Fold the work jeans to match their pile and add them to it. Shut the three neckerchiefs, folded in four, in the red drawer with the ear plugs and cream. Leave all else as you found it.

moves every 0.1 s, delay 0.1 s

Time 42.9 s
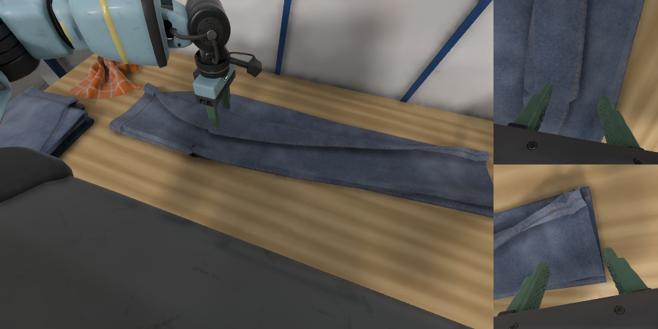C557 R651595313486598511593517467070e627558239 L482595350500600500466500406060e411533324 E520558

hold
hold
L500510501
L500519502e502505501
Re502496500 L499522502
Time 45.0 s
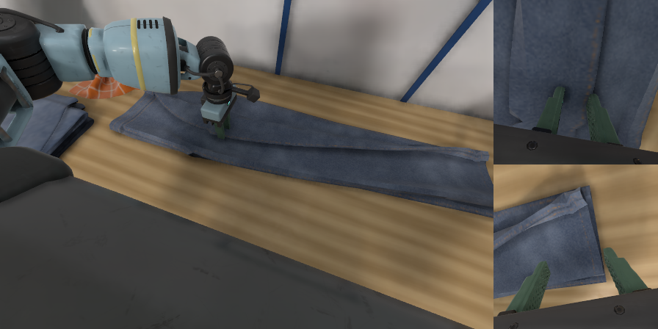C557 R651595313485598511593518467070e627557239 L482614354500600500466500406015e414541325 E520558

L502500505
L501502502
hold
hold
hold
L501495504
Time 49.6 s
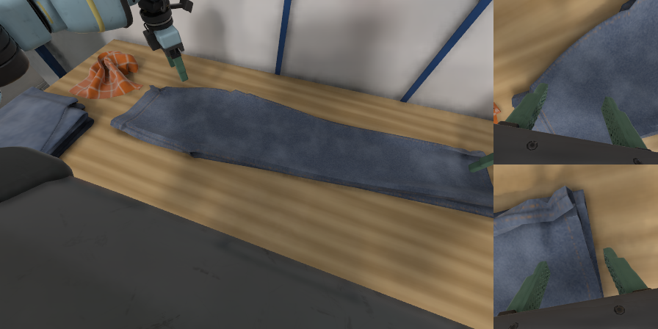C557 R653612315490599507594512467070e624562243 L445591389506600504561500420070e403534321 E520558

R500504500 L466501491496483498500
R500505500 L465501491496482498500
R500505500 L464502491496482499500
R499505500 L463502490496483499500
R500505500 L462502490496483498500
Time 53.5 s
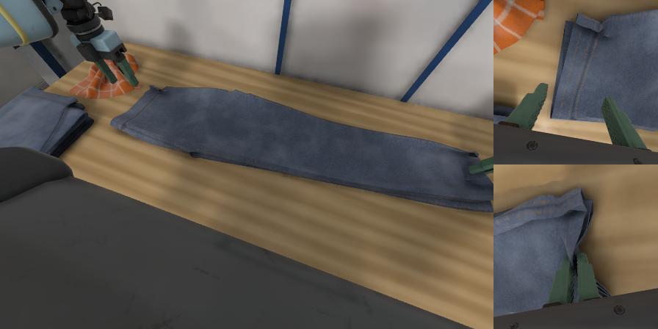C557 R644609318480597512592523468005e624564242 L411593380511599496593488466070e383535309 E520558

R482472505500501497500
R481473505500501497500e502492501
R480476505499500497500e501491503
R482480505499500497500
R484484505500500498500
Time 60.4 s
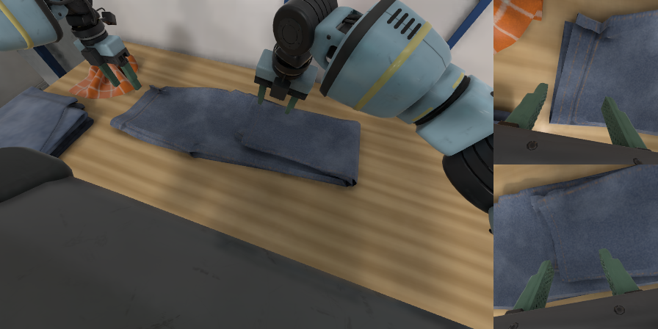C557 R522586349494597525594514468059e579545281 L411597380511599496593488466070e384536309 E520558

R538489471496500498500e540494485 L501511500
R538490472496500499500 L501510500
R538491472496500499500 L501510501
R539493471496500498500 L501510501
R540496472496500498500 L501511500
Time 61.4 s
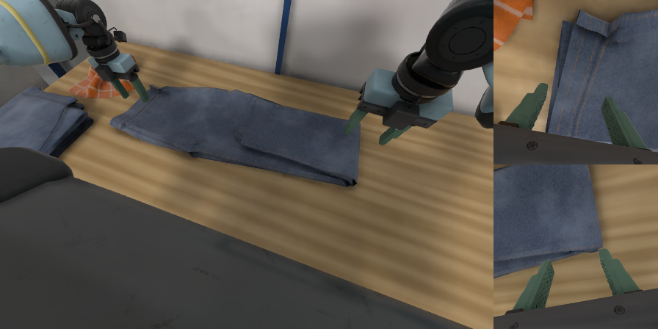C557 R565580318499599512594505467059e617543257 L412608381511599496593488466070e385540310 E520558

R542502475496500499500 L501510499
R541502476496500499500 L500510499
R541502476495501499500 L500510500
R541503477495500499500e518497468 L500510500
R536503480496500500500 L500509500
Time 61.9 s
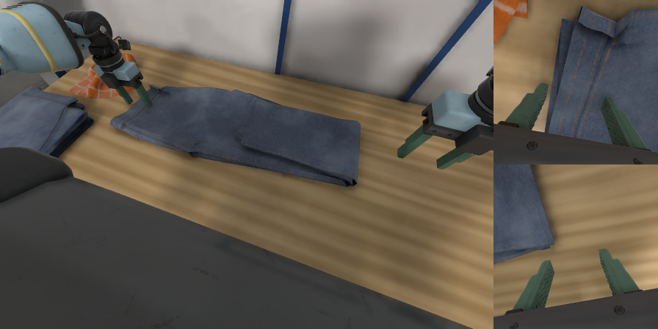C557 R588581305500600504594501466059e629544240 L413614380511599496593488466070e386542311 E520558

R530503484497500500500 L500507500
R523504488 L500506500
R516502492498500499500 L500504500
R508501496
hold
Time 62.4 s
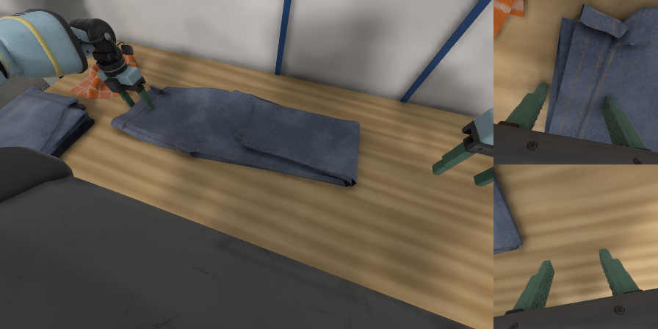C557 R599583299500600500594500466059e632544232 L413616381511599496594489466070e386543311 E520558

L500503500500500500500
hold
hold
L502503500499500497465
L504502499498500495500
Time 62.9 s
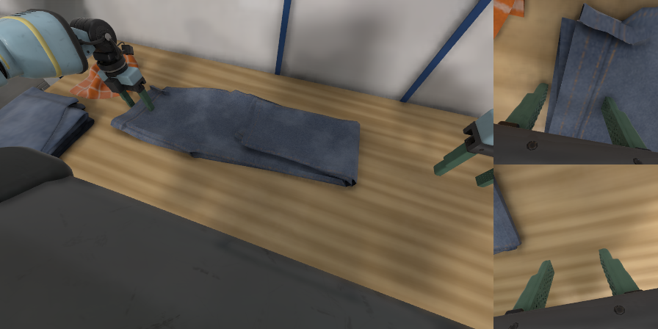C557 R599583299500600500594500466059e632544232 L413616381511599496594488467069e386543311 E520558

L507503498498501494500
L508503497498501494500
L507502498
hold
hold
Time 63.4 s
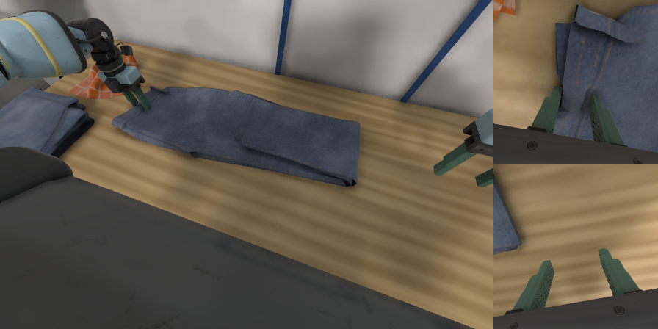C557 R599583299500600500594500466059e633544232 L414616380517598494592482466036e387544311 E520558

hold
L505502498499500497490
L508502497498500495490
L509502497498500495490
L508502498498500496490
L506502498499500497490
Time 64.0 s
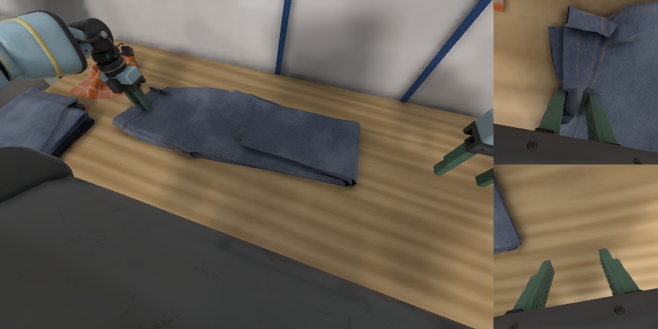C557 R599583299500600500594500466059e633544232 L417616379522597492591476467019e387545311 E520558

L502502499500500499491
L500503500500500499492
L500505500499500500494
L499505500499500501495
L498505500500500501495
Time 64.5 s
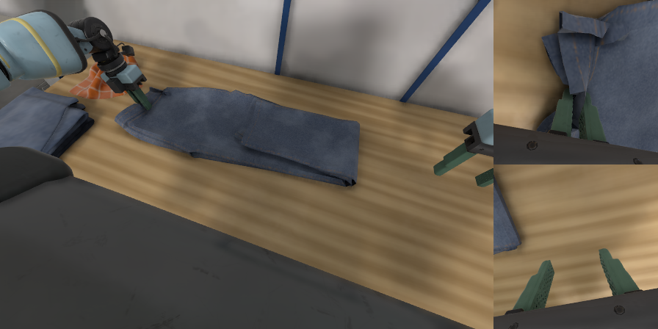C557 R599583299500600500594500466059e632544232 L418615379525596491591474467009e387545312 E520558

L498505499500500501495
L498505499500500501495
hold
hold
L501498499
L505490497500500502500
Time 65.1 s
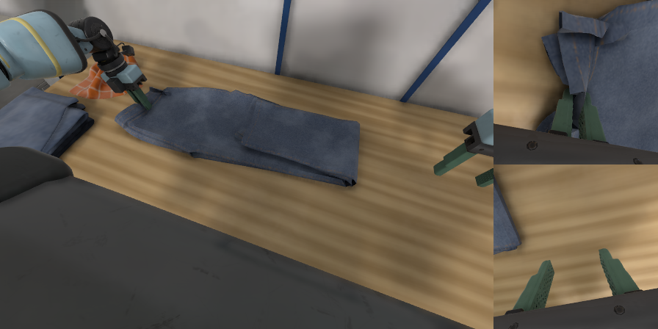C557 R599583299500600500594500466059e632544232 L418615379525597492591474467009e386545311 E520558

L510481496501500503500
R500500500 L514474495501500503500
L517472494501500504500
L518473493501500504500
L519474493501501503500
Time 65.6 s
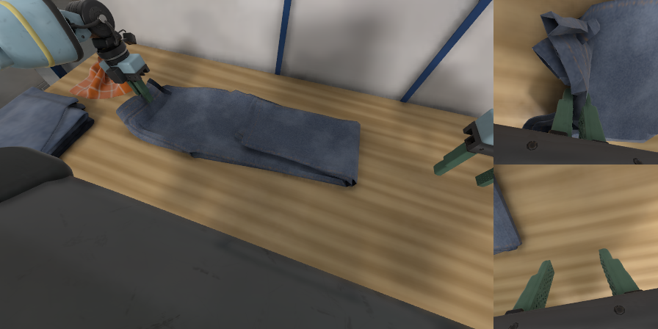C557 R599583299500600500594500466059e633544232 L425603376518598494592480467009e385539310 E520558

L519476493501501503500
L518480493501500503500e502489501
L515483494e503489502
L511488496500500501500
L508492498
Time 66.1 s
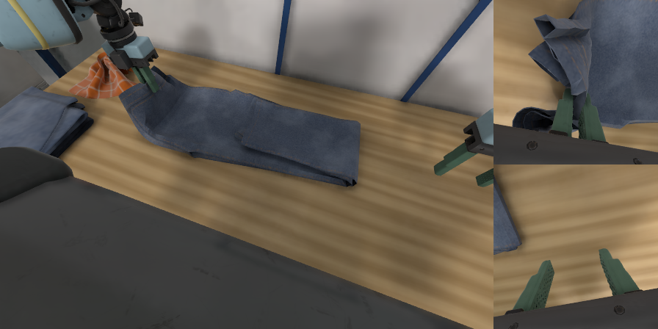C557 R599583299500600500594500466059e632544232 L434592373514599495593485467009e386534311 E520558

L504496499500500501500
hold
hold
hold
hold
L506492497500500501500
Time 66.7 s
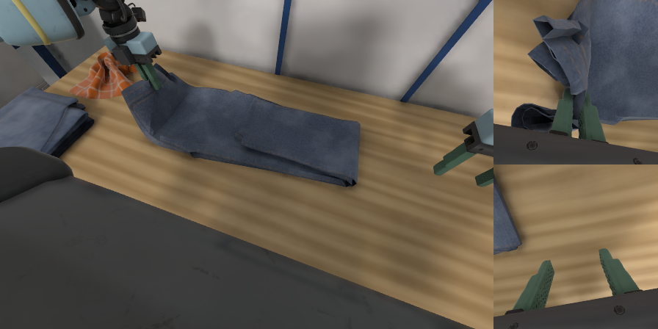C557 R599583299500600500594500466059e633544232 L436590372513599496593486467009e386534311 E520558

L514483495
L522474493500501502500
L526471491500500503500
L529469490501500503500
L529470490
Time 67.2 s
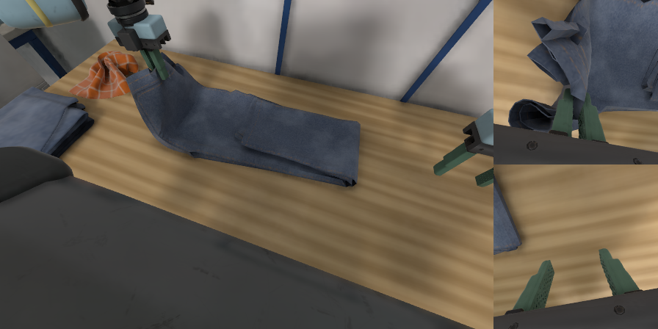C557 R599583299500600500594500466059e632544232 L447577368509599497594490466009e391529314 E520558

L530471489500500502500
L531472489501500503500
L533474489
L533475489501500502500e521482506
L533475489502500502500
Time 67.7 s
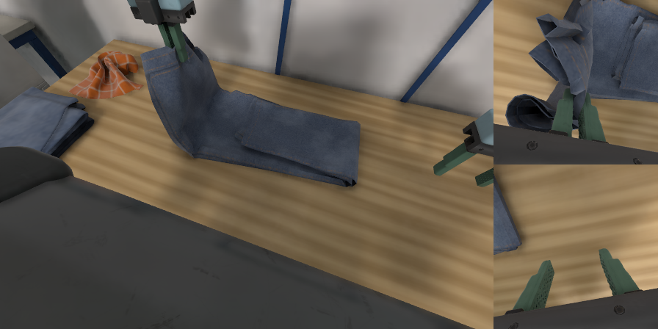C557 R599583299500600500594500466059e633544232 L465562363506600498594494466009e402520318 E520558

L534474489503500502500
L534476489502500501500
L535479488502500501500
L537484488503500502500
L539489487503500502500
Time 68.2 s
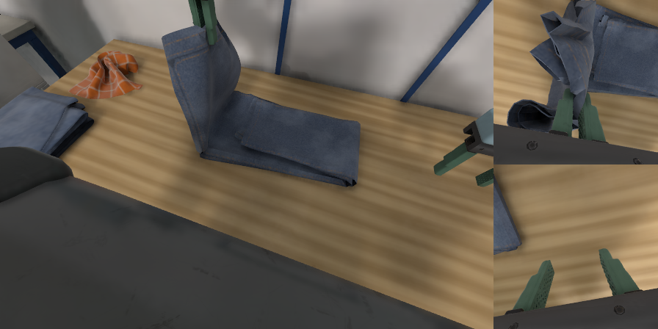C557 R599583299500600500594500466059e633544232 L484551357503600503594499466009e416512321 E520558

L540498487502500501500
L539507487502500501500
L537514488502500501500e529499503
L536519489502500500500e526501502
L535522489502500500500
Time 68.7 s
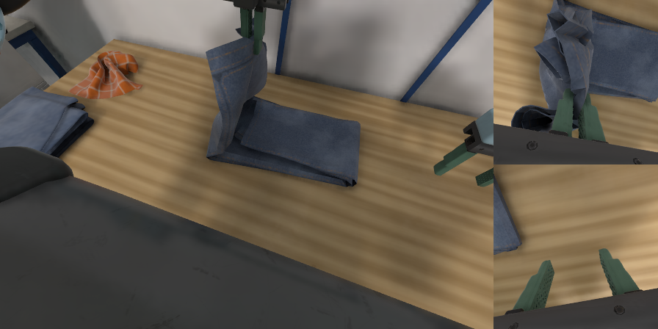C557 R599583299500600500594500466059e632544232 L505555350501600507594502466009e433511323 E520558

L534525489
L532526489502500500500
L532526489502500500500
L532526489502500500500
L532526489
